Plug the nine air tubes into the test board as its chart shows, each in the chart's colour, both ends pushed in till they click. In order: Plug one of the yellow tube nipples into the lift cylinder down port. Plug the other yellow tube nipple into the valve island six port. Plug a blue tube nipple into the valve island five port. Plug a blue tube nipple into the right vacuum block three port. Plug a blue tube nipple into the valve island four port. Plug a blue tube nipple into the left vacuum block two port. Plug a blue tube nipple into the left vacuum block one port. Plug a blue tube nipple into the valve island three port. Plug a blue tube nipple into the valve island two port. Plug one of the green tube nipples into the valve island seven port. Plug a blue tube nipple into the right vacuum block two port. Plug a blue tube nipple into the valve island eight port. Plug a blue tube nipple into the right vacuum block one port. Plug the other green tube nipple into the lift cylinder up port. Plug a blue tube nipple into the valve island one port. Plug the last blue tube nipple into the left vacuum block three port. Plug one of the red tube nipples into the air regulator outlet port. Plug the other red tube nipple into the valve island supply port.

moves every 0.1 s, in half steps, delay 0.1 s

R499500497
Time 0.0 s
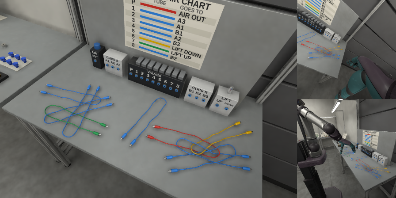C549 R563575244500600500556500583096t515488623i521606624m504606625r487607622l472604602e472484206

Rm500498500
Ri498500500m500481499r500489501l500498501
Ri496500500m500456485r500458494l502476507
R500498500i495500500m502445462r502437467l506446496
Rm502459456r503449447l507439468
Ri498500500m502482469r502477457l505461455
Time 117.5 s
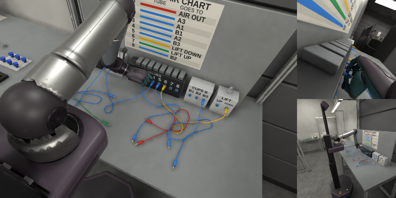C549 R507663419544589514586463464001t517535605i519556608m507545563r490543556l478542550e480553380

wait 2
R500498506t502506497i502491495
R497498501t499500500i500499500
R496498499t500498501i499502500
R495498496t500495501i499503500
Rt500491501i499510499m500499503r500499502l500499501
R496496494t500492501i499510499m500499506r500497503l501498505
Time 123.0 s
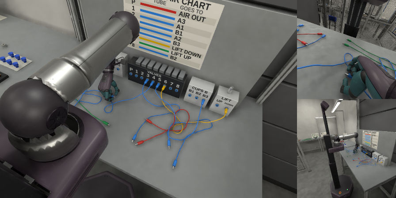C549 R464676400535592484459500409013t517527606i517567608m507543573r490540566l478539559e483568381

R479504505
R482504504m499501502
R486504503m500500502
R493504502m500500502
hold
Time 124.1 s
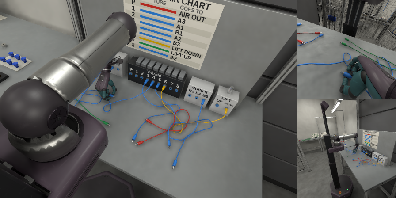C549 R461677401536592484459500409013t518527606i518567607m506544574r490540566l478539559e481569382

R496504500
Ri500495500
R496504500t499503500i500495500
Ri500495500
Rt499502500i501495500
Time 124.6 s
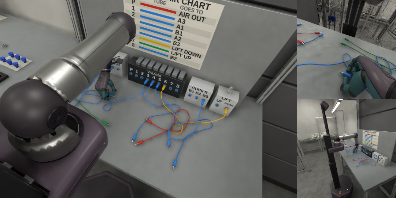C549 R460677402535592484459500409006t518532606i518561608m506544574r490540566l478539559e480569382

Rt499497500i500495500
Ri500495500
hold
R502502501i500496501
R502496501i500496501
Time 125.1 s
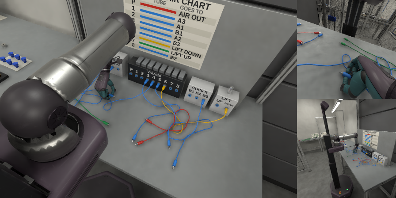C549 R460677401535592484459500409005t518530606i519556608m506544574r490540566l478539559e480569382

R506476502i501495500
R510456502500496500500t500503499i501497498
R513438500497484501500t501511496i502492494m500500498r500500498l501501498
R513434500493470502500t501511496i501492494m500500497r500500497
R515438501490458503500t501507497i501494496m500500497l501500497
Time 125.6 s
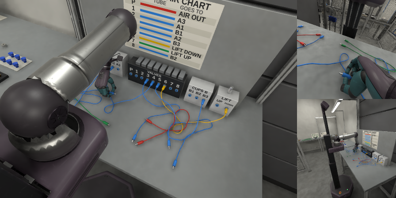C549 R462669402536592485465499406001t518533606i519554607m506544572r490540564l479540558e481564381

R515444501489454502500m500500497r500500497l500500498
R520450503489452502500t500505497m500500497r500500497l500500498
R522456504489452502500i501492496m500500497l500500498
R526462504487452500500m500500497r500500497l500501498
R528466504487452500500
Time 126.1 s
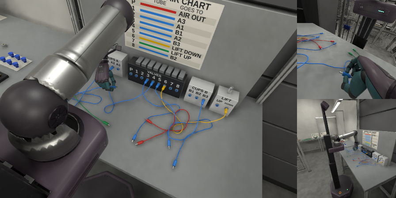C549 R465660403538592490496491400001t518534606i519556608m506544568r491540560l479540555e478557382

R532472506488452498500i502491495m500500497r500501497l500501498
R534476506488450498500
R536482507488450498500m500500497r499501498l500501498
R538484508489450496500
R538488508489452496500
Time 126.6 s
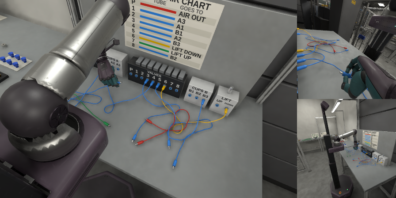C549 R471656405541591495525484405001t518534606i520556608m506544564r490541557l478541552e475553382

R540492508489452494500m500501499r500501499l500500499
R540494508489452494500
R540496508489452494500
R540498508489450494500
R542500507490450492500
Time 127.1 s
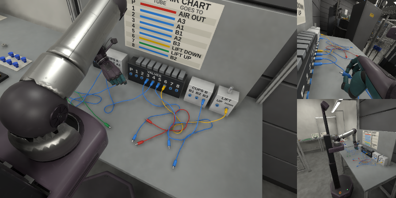C549 R479654408545589503554476419001t518534606i520556608m506545563r490542556l478542551e473550381

R544502508493450491500
R545506511493452491500
R545510511493452491500
R547518511493452491500t501505497i501490494r500501499
R547528511495454492500t501504497i501491495
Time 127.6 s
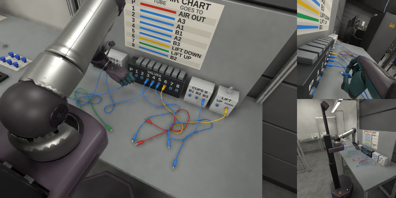C549 R488656411547587514577467445001t518534606i519555608m506545563r490542556l478542551e472548381

R548538514496458492500t500505497
R545538521498470493500t500507496i502489494
R540530526t500509495i502487492
R528518523t501510494i502486491
R515508512500498500500t500506496i500490494
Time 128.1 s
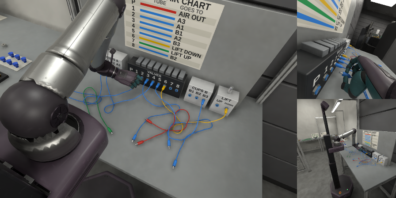C549 R496662415548585521584463462001t518534606i520555608m506545563r490543556l478542551e473552382

Rt500504497i501492495
hold
hold
hold
hold
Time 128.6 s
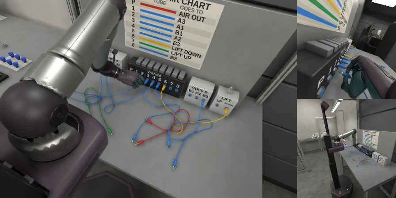C549 R497663416547585522585463462002t518534606i519555608m506545563r490543556l478542551e473552382

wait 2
R504498501490504505500
R504498506479506509500
R505498508479506509500
R505498508
R505498508
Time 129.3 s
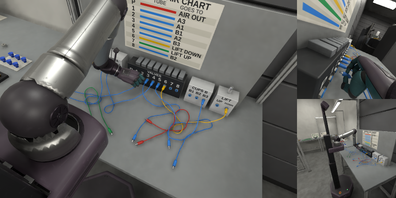C549 R497663417544589512585463463002t518534606i519555608m506545563r490543556l478542551e474552382

R505498508
R507498511
R508498514
R509498516
R508498518
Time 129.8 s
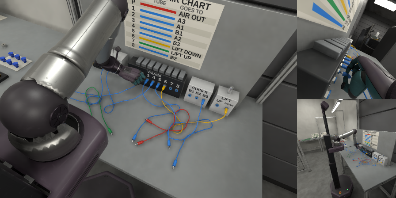C549 R498663419544589511585463463002t518534606i519555608m506545563r490543556l478542551e474553382

R507500520t500505496i502490494
R507500522t501507496i502489493
R505500521t501508495i502487492
R505498521t502509495i501485491
Rt503511494i502484489
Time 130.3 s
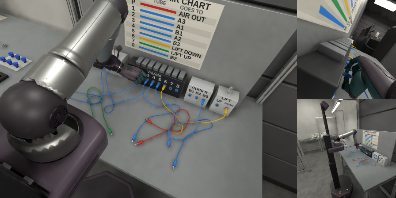C549 R500663422544589511585463463001t517534606i519556608m506545563r490543556l478542551e474554382

R502498511t503512493i503483488
R502498511
hold
Ri504483489
hold
R502498511
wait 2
R500498506t502506497i502491495
R499498504t501500500i500499500
R497498501t500498501i500502500
R497498497t500495501i499503500
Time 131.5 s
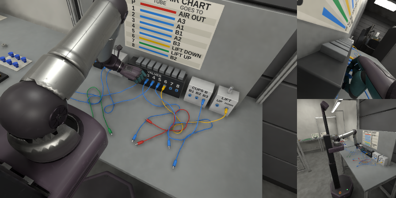C549 R499663423544589512585463463002t516534606i518558609m506545563r490543556l478542551e474554382

Rt500491501i499510499m500499503r500499502l500499501
R495496492i499510499m500499507r500498506l501497503
R488480487t501497500i499508499m500498507r500499504l501498505
R477462481500504500500i500502500m500500506r500497504
R467450468501516503500i500499500m500500505r500499505l500500502
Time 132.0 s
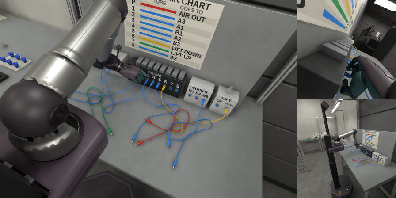C549 R498662422544589512585463463015t517526607i517569608m506543569r490541560l479539555e474552382

R460448457503528503500l500500502
R460460447504540506500
R462472443506546507500r500500502l500500502
R467484441506548507500m500500501
R471490442507548505500r500500501l501500502
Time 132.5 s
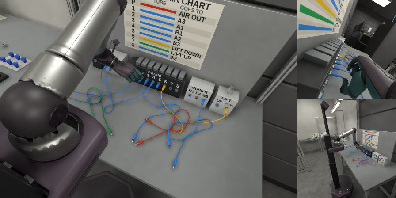C549 R490654412543590504575467443014t517527606i517568608m506543574r490540566l478539558e474547380

R474494443507548505500
R475498446507550505500
R477500447509550504500
R479502447509550504500
R479504449507548503500
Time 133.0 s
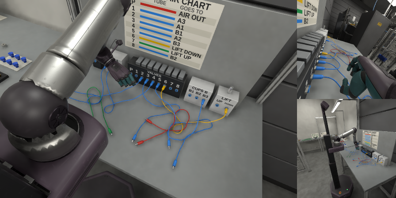C549 R485653401540591495553473420014t517527606i517568608m506543574r490540566l479539559e478547379

R480504450507548503500
R480506450508548501500
R482506452508550501500
R482506452508548501500
R483506453508550501500
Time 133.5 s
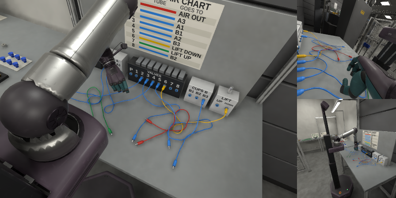C549 R481655392537592488524478405014t517527606i517568608m506543574r490540566l479539559e483547377

R483506453509548499500
R483506453509550499500
R483508453510548497500
R484508451510550497500
R482508452508548496500
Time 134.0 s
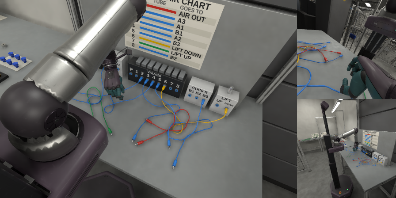C549 R477656384534593483495483402014t517527606i517568608m506543574r490540566l479539559e489547373

R482508451508548496500
R482508452508548496500
R482508451508550496500
R482510451508550496500
R483510449506550496500
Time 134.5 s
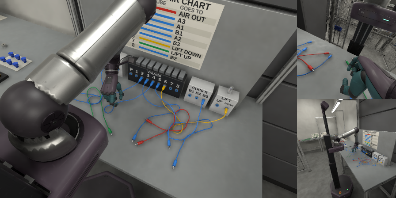C549 R473658374529593477460490409014t517527606i517568608m506543574r490540566l479539559e496545368

R482512446507548494500
R482514446505550493500
R480516445505548493500
R479520443505550493500e547508460
R478526440505550493500e556518453
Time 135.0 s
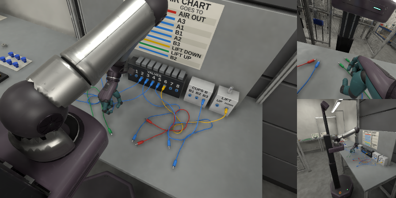C549 R469661364525592471432495427014t517527606i517568608m506543574r490540566l479539559e503544362

R476532438505548493500e556524455
R477540442504540495500e542528467
R477542448501530496500e525528484
R483534466e515524493
R490520481501508498500
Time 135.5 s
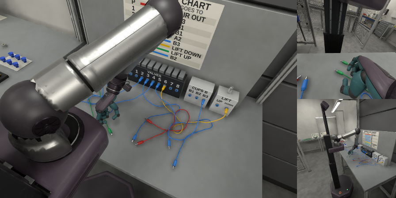C549 R465668353520592467415499447014t517527606i517568608m506543574r490540566l479539559e511548356

hold
hold
hold
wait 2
R504508489
R508518479
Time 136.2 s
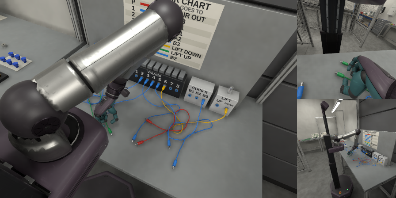C549 R464670352520592467415500448014t517527606i517568608m506543574r490540566l479539559e511549356

R511528470500502500500
R511534470
R508536478
R505532487
R502522494
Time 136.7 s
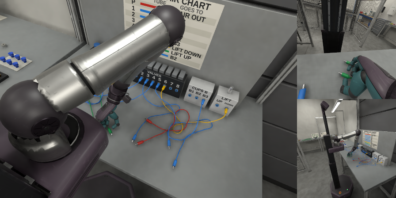C549 R466676348520592466414500448014t517527606i517568608m506543574r490540566l479539559e513554356

hold
hold
hold
Rt500505501i501496501
R500504500
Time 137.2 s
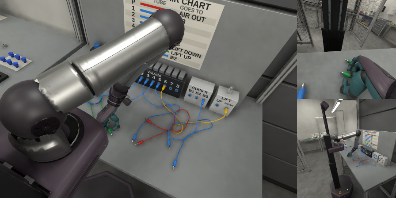C549 R466677348520592467414500448011t518528606i518566607m506543574r490540566l479539559e513555356

Ri500496501
Ri500495500
Ri500495500
Rt499502500i500495500
Rt499503500i501496500
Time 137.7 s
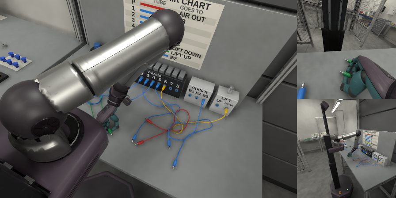C549 R466677348520592466414500448004t519532606i518559607m506543574r490540566l479539559e513555356

Rt499503500i501496500
R501502498t499500500i500500501
R501496498t499505498i500495498m500500498r500500499l500500499
R504476501t500511494i501490494m500500497r500500497l500500498
R507450505500496500500t501516492i503486491m500500497l500500497
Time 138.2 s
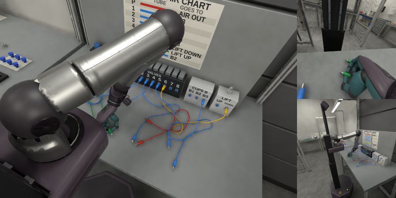C549 R466676348520592467414500448001t518534606i519557607m506543573r490540565l479539558e513554356

R514426508503482497500t501510495i502490494m500500497r500500497
R521416512504468495500t501507497i502493497m500500497r500500497l501501497
R533422521505456493500i501493497m500500497r500500497
R541434526505452493500m500500497r500500497l501501498
R548448531505450493500m500500497r500500497l500500498
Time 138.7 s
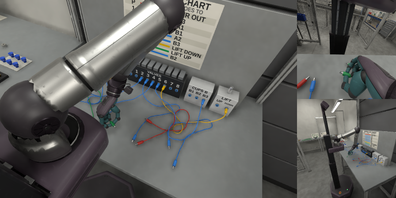C549 R472661352530592475429504430000t518535606i519557607m506543567r491540560l479540554e508540355

R552460532507450494500m500500497l500500498
R554470533507448494500m500500497r500501498l500500498
R554478533507450494500l500501498
R552484532508450495500m500501498r499501498
R552488532508450495500r499501499
